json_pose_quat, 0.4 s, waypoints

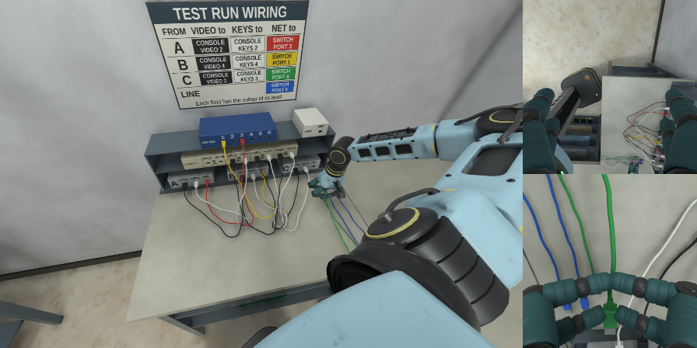R 326 -513 86, 6 -5 -100, 54 84 -1, 0, tips 19 -4 108, 19 7 108, -19 12 108, -19 -12 108. L 500 276 574, 0 0 -100, 91 -43 0, 112, tips 19 66 131, 19 -66 131, -19 -66 131, -19 66 131. Base. Head -38 45. Camera 117 -52 647, 56 -44 -71, -62 -79 0
{"right": {"position": [0.326, -0.513, 0.086], "rotation": [0.036, 0.280, 0.959, -0.014], "gripper": 0.000, "thumb": [0.019, -0.004, 0.108], "index": [0.019, 0.007, 0.108], "middle": [-0.019, 0.012, 0.108], "ring": [-0.019, -0.012, 0.108]}, "left": {"position": [0.500, 0.276, 0.574], "rotation": [0.001, 0.844, 0.536, -0.001], "gripper": 0.112, "thumb": [0.019, 0.066, 0.131], "index": [0.019, -0.066, 0.131], "middle": [-0.019, -0.066, 0.131], "ring": [-0.019, 0.066, 0.131]}, "base": [0.000, 0.000, 0.000], "head": [-0.664, 0.785]}

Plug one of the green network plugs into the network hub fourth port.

{"right": {"position": [0.396, -0.446, 0.206], "rotation": [0.025, 0.260, 0.965, -0.010], "thumb": [0.019, 0.007, 0.098], "index": [0.019, -0.011, 0.092], "middle": [-0.019, -0.005, 0.093], "ring": [-0.019, 0.005, 0.094]}, "left": {"rotation": [0.001, 0.844, 0.536, -0.002]}}
